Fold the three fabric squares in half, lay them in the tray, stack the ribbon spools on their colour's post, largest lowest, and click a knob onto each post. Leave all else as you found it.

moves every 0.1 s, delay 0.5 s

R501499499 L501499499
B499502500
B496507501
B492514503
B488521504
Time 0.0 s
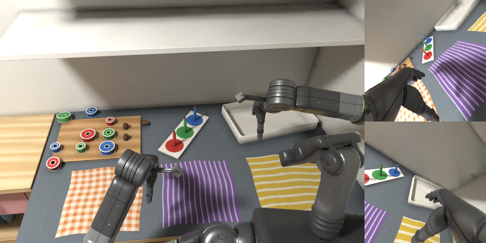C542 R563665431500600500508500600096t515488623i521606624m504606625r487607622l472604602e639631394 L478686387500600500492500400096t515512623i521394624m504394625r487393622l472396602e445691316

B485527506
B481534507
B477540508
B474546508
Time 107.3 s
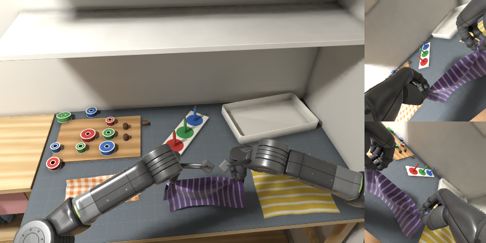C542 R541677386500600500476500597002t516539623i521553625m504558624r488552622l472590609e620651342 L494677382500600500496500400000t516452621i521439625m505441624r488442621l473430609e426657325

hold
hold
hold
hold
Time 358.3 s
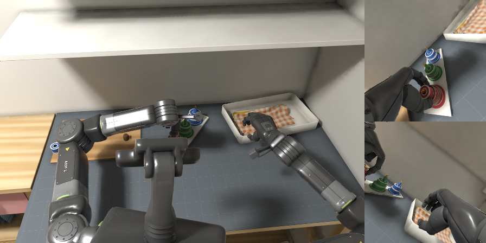C542 R561688447481579558476439575030t515524624i521569625m504569625r487570622l472572609e621679337 L494697449500600500492500400033t514478625i524432626m507430625r490457556l478458551e415668417

Lm500502500r500502504l500501504
hold
hold
Lt500499500r500500502l501500501
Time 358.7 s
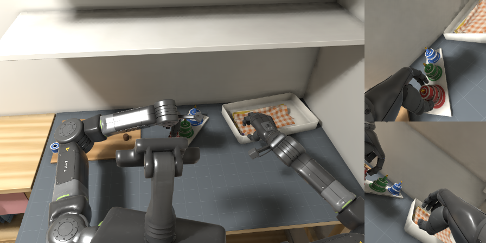C542 R561688447481579558476439575030t515524624i521569625m504569625r487570622l472572609e621679337 L494697450500600500492500400049t515485625i524422626m507419625r490459560l478460555e415668417

L499497499
L499494499r500499501
L499488499
L499483499
L499479499e502487499
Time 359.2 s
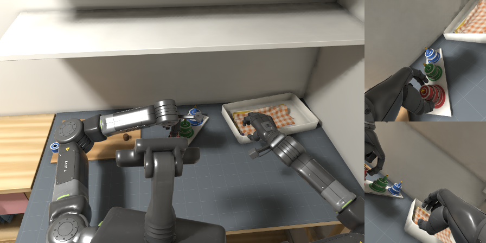C542 R561687447481579558476439575030t515524624i521569625m504569625r487570622l472572609e621679337 L494697450500600500492500400049t515485625i524422626m507421625r490461564l478461559e415668417

L499478499
L498479499
L499483499
L499489499
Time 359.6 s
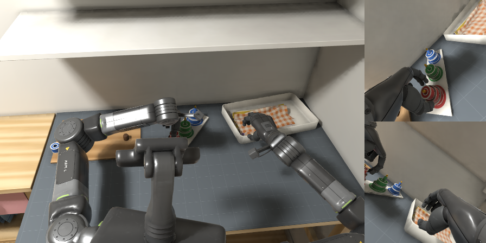C542 R561687447481579558476439575030t515524624i521569625m504569625r487570622l472572609e621679337 L494694449500600500492500400048t515485625i524422626m507421625r491460565l479461559e416667417

hold
L499498499
hold
hold
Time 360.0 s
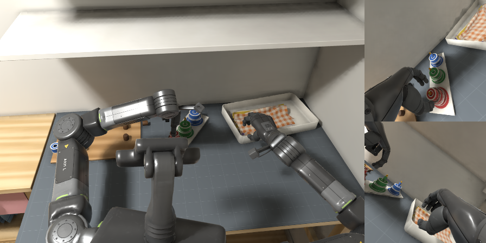C542 R561687447481579558476439575030t515524624i521569625m504569625r487570622l472572609e621679337 L494686449500600500492500400048t515485625i524422626m507421625r491460565l479461559e416662416

L489498499
L477496498
L462495497
L452494496501501500500
L446496496e453505483
L444497496500501500500e451506479
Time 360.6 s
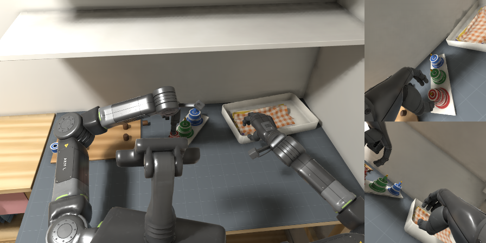C542 R561687447481579558476439575030t515524624i521569625m504569625r487570622l472572609e621679337 L494685449500600500492500400048t515485625i524422626m507421625r491460565l479461559e416662416

L444499496499501500500e452507476
L445500496e454509474
L445502496500502500500e456511471
L446503496e457512468
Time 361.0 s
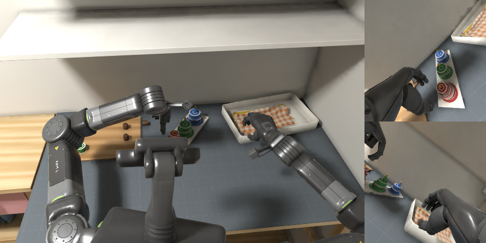C542 R561687447481579558476439575030t515524624i521569625m504569625r487570622l472572609e621679337 L480684449500600501492501400048t515485625i524422626m507421625r491460565l479461559e401664412

L446504496500502500500e461511466
L446506496e461510462
L446508496500502500500
L447508496
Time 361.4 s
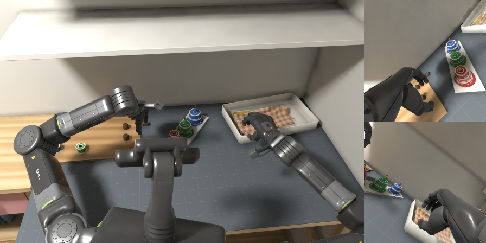C542 R561688447481579558476439575030t515524624i521569625m504569625r487570622l472572609e621680337 L459684447500600500490500400048t515485625i524422626m507421625r491460565l479461559e383667402

L447509495500502500500
L447512495
L448517495500502500500
L453521495
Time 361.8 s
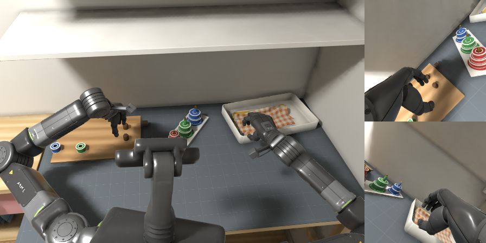C542 R561687447481579558476439575030t515524624i521569625m504569625r487570622l472572609e621679337 L438686446500600501488501401048t515485625i524422626m507421625r491460565l479461559e368670388

L463520496
L476514497
L489507498500501500500
L496502499
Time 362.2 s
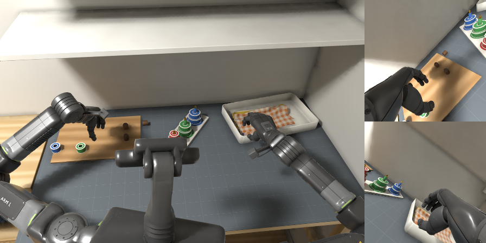C542 R561687447481579558476439575030t515524624i521569625m504569625r487570622l472572609e621679337 L419691445500600501486501401048t515485625i524422626m507421625r491460565l479461559e358674371

hold
hold
hold
hold
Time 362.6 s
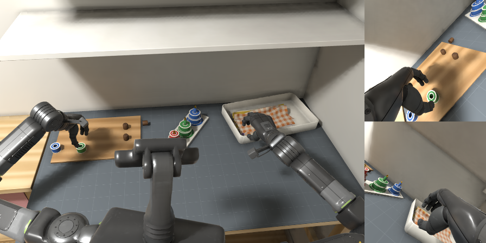C542 R561687447481579558476439575030t515524624i521569625m504569625r487570622l472572609e621679337 L406698444500600501484501401048t515485625i524422626m507421625r491460565l479461559e354674361

hold
L502498499
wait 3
L500502498
L500506498
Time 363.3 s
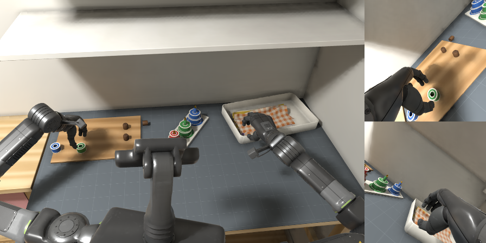C542 R561687447481579558476439575030t515524624i521569625m504569625r487570622l472572609e621679337 L405698444500600500484501401048t515485625i524422626m507421625r491460565l479461559e354674361

L499512499
L499515499
L499517499
L500517499500500501500
L500514499
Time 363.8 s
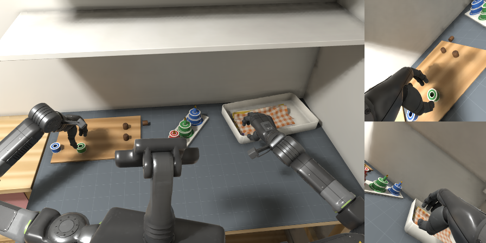C542 R561687447481579558476439575030t515524624i521569625m504569625r487570622l472572609e621679337 L406698444500600501484501401048t515485625i524422626m507421625r491460565l479461559e354674361

L500509499
L500504499
hold
hold
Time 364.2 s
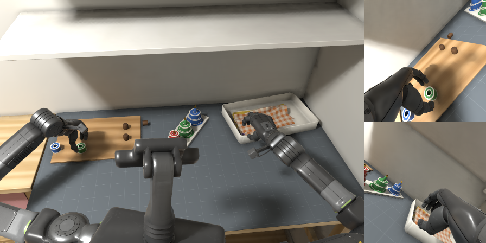C542 R561687447481579558476439575030t515524624i521569625m504569625r487570622l472572609e621679337 L405705444500600500484500401048t515485625i524422626m507421625r491460565l479461559e354675359

hold
Lt500495500i500506500m500505500
hold
Lt500495500i500506500m500505500
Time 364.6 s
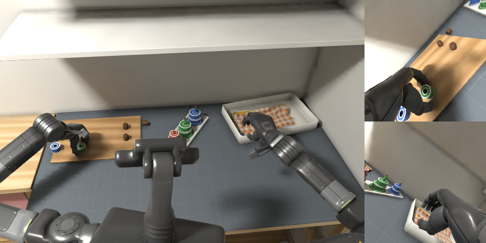C542 R561687447481579558476439575030t515524624i521569625m504569625r487570622l472572609e621679337 L405708444500600500484500401048t515485625i524422626m507421625r491460565l479461559e353675358

Lt500496500i500506500m500505500
Lt500496500i500506500m500505500
Lt500495500i500506500m500505500
Lt500499500i500502500m500505500
Lt500498500i499503500m500501500
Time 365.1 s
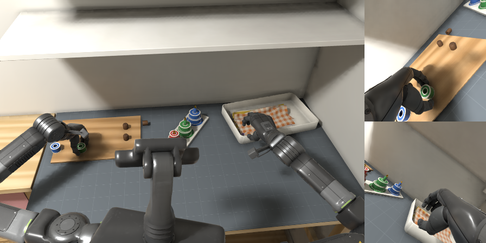C542 R561687447481579558476439575030t515524624i521569625m504569625r487570622l472572609e621679337 L405708444500600500484500401038t515480625i524428626m507426625r491460565l479461559e353675358

Lt501491498i499505499m500502499
Lt501484496i499508498m500505498r500500497l500500497
Lt502480495i499510497m499508497
Lr500500497
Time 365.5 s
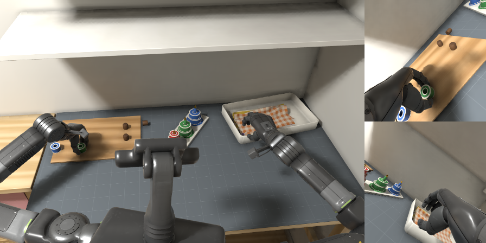C542 R561687447481579558476439575030t515524624i521569625m504569625r487570622l472572609e621679337 L405708444500600500484500401031t515478625i524433626m507432626r491460565l479461559e353675358

Li498511497m499509497r499500497l501500498
Ll501499498
Lr500500497l500499498
hold
Lt502481495r500499497l500500498
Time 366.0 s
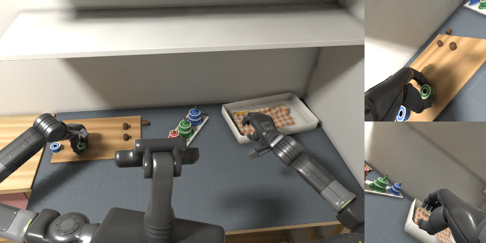C542 R561687447481579558476439575030t515524624i521569625m504569625r487570622l472572609e621679337 L405708444500600500484500401028t515476624i524433626m506432625r491460563l479460557e353675358

hold
Ll500499498
L500497499
L500490499r500499499
L501479499
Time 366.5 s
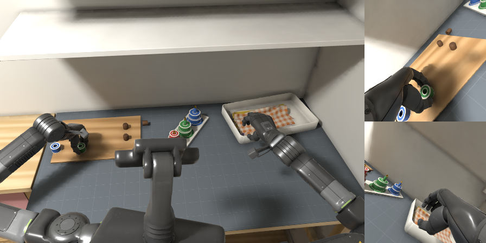C542 R561687447481579558476439575030t515524624i521569625m504569625r487570622l472572609e621679337 L405708444500600500484500401028t515476624i524434626m506432625r490460559l479460554e353675358

L506466501
L512459503r499499499l500500499
L525464507499499500500e512496535
L537473510
L546481512499499500500
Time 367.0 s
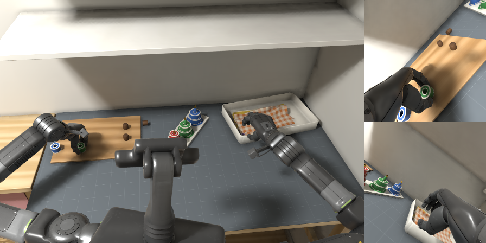C542 R561687447481579558476439575030t515524624i521569625m504569625r487570622l472572609e621679337 L405706444500600500484500401028t515476624i524434626m506432625r490458557l478459552e354675359

L548485513500499500500
L549487513
L548489513501499500500
L549491513500499500500e532493540
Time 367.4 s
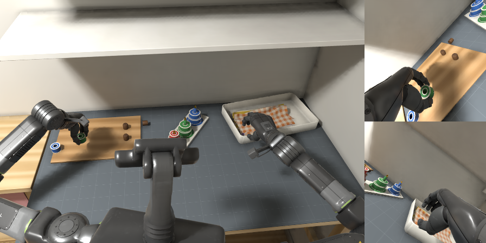C542 R561687447481579558476439575030t515524624i521569625m504569625r487570622l472572609e621679337 L411693446500600500484500401028t515476624i524434626m506432625r490458556l478459551e358673370

L549492513500499500500e534490537
L549492513500498500500
L549492513
L549493513
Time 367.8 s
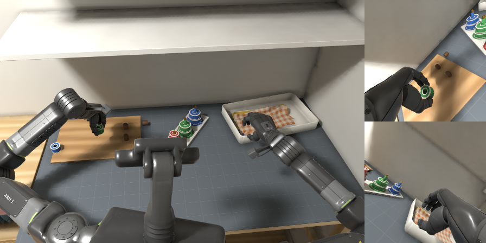C542 R561688447481579558476439575030t515524624i521569625m504569625r487570622l472572609e621679337 L429688451500600499486499401028t515476624i524434626m506432625r490458556l478459551e368672387

L549494513501499500500
L550495512
L549495511501499500500e544491522
L549496511500499499500e545489519
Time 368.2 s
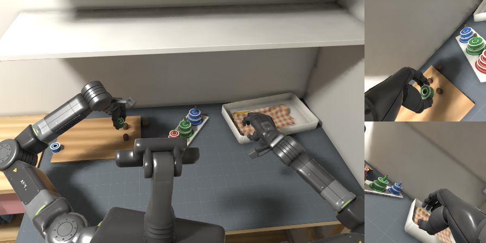C542 R561687447481579558476439575030t515524624i521569625m504569625r487570622l472572609e621679337 L447685456500600499488499401028t515476624i524434626m506432625r490458556l478459551e382668401

L549496511501498499500
L550499510t501482496r500499500
L550500509501499500500
L549503508500499500500
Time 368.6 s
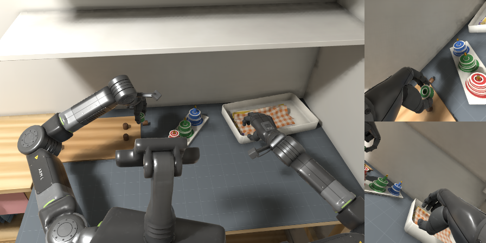C542 R561687447481579558476439575030t515524624i521569625m504569625r487570622l472572609e621679337 L466684461500600499489499401028t515476624i524434626m506432625r490458556l478459551e398666410

L547505507500498500500
L537506505
L526505503
L512502502
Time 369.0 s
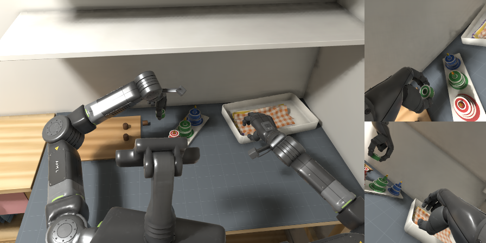C542 R561687447481579558476439575030t515524624i521569625m504569625r487570622l472572609e621679337 L485683465500600500491500400028t514476624i524434626m506432625r490457556l478459551e415662416

L504500500
hold
hold
L499499499
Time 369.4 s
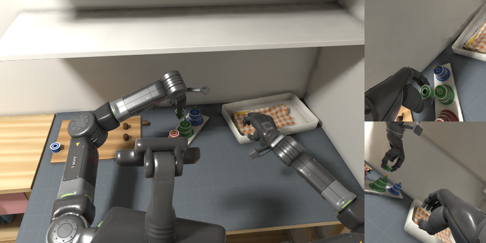C542 R561688447481579558476439575030t515524624i521569625m504569625r487570622l472572609e621679337 L502685468499600499492499400028t514476625i524434626m506432625r490457556l478459551e430662418

hold
hold
L497499500
hold
hold
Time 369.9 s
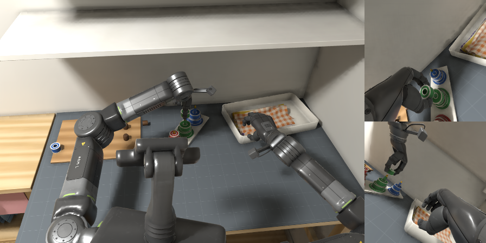C542 R561687447481579558476439575030t515524624i521569625m504569625r487570622l472572609e621679337 L504686469500600500492500400028t514476625i524434626m506432625r490457556l478459551e431662418

hold
L499499499
L499501498e500500500
L499504497e498500500
L499505497
L499505499
L499505499
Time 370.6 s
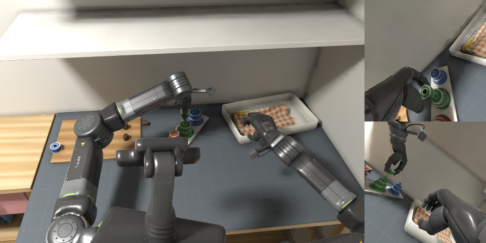C542 R561687447481579558476439575030t515524624i521569625m504569625r487570622l472572609e621679337 L504686469500600500492500400028t514476625i524434626m506432625r490457556l478459551e431662418

L499506499
L499506499
L499505499
L499505499
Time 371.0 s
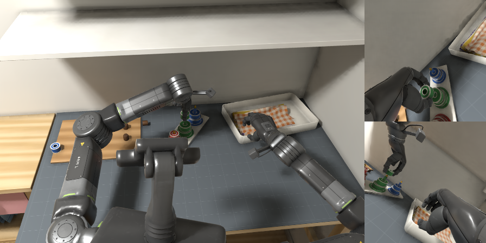C542 R561688447481579558476439575030t515524624i521569625m504569625r487570622l472572609e621680337 L504688468500600500492500400028t514476625i524434626m506432625r490457556l478459551e430663418

L499505499t503481495m501508498
L499506499
L498506499
L498506499
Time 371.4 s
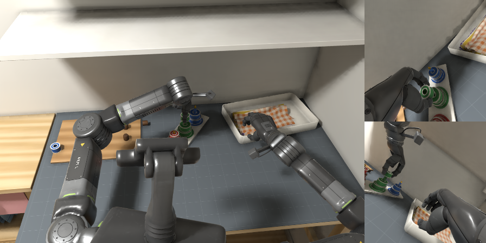C542 R561687447481579558476439575030t515524624i521569625m504569625r487570622l472572609e621679337 L504690468500600500492500400028t514476625i524434626m506432625r490457556l478459551e430664418

L499505500
L499505500
L499505499
L499505499
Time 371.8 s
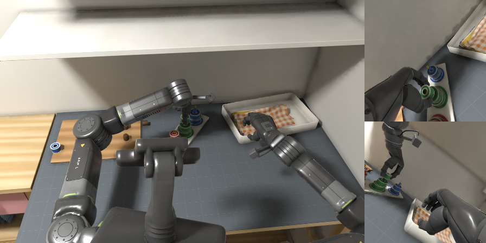C542 R561687447481579558476439575030t515524624i521569625m504569625r487570622l472572609e621679337 L504693468500600499492499400028t514476625i524434626m507432626r490457556l478459551e429666418

L499505499
hold
hold
hold
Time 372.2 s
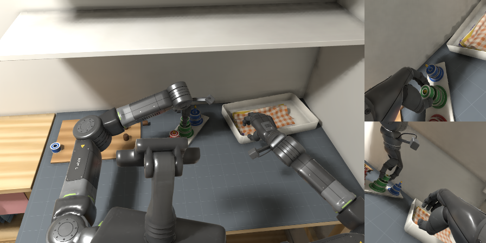C542 R561687447481579558476439575030t515524624i521569625m504569625r487570622l472572609e621679337 L504695468500600500493500400028t514476625i524434626m507432626r490457556l478459551e429667418

Lt501489498i499506498m500505498
Lt500499500i500501500m500501500
Lt500501500i500499500m500499500
Lt500501500i500498500m500498500
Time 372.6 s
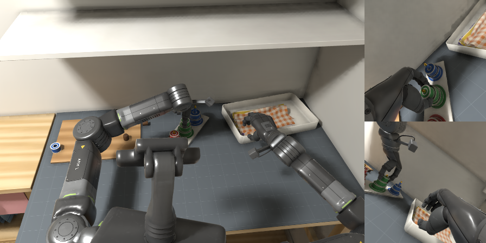C542 R561687447481579558476439575030t515524624i521569625m504569625r487570622l472572609e621679337 L504697468500600500492500400028t514476625i524434626m507432626r490457556l478459551e429668418

L499500499t500501500i500498500m500498500
Lt500502500i500497500m500497500
Lt500507500i500491500m500493500r500501502l500501501
Lt501507500i500490500m499490500r500502506l501502505
Lt501504500m499491500r500501504l500501504
Li500498500m500497500r500503504l501501503
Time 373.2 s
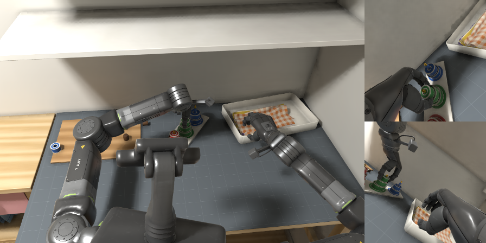C542 R561688447481579558476439575030t515524624i521569625m504569625r487570622l472572609e621680337 L504697468500600500492499400032t514479625i524432626m507430626r490457556l478459551e429668418

Lm500501500r500502504l500500502
hold
Ll501500502
Lr500500502l501500502
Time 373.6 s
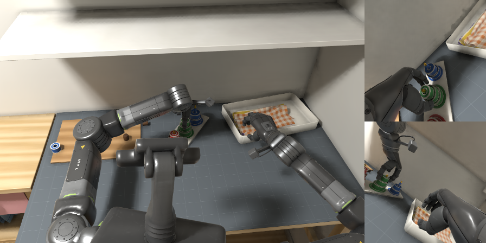C542 R561687447481579558476439575030t515524624i521569625m504569625r487570622l472572609e621680337 L504697468500600499492499400048t515485625i524422626m506422626r490459560l478460554e429668418

L499497499r500499502
L499493499l500500502
L499488499
L499483499
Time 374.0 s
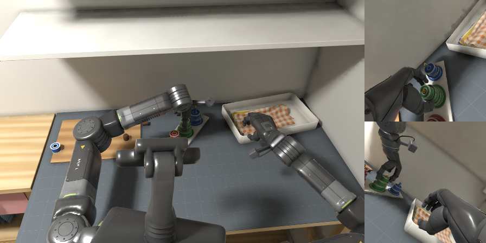C542 R561687447481579558476439575030t515524624i521569625m504569625r487570622l472572609e621679337 L504697468500600500492499400049t515485625i524422626m506421625r490461564l478461557e429668418

L499479499
L499478499
L499479499
L499484499
L499490499
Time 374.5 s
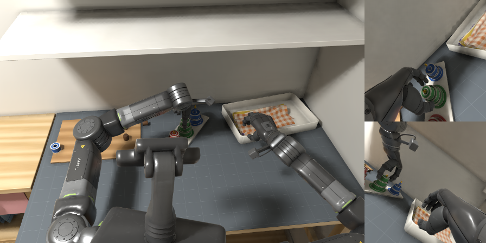C542 R561687447481579558476439575030t515524624i521569625m504569625r487570622l472572609e621679337 L504694468500600500493500400049t515485625i524422626m506421625r490460566l478461559e429666418

hold
hold
hold
L489497498501500499500e490498499
